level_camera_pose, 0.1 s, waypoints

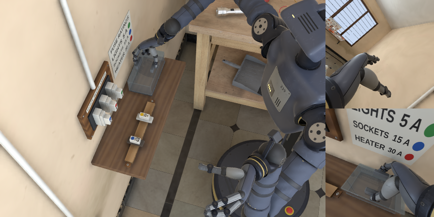R -136 1381 1083, -11 92 -38, -95 1 30, 79, tips 15 0 125, 24 94 126, 6 94 125, -10 40 63, -21 39 56. L 67 885 316, -99 -13 -5, -8 21 97, 96, tips 15 12 123, 21 -106 124, 4 -106 125, -13 -107 122, -28 -104 102. Base. Camera 1480, -4 85 52, 100 4 0
R466845521489592462405501530079t500500500i500500500m500500500r500500500l500500500 L517721329401487495492521597096t500500500i500500500m500500500r500500500l500500500 B500500500

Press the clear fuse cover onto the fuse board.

R472836514488592463405499530065t503548493i498474499m499476497r500500496l501501499
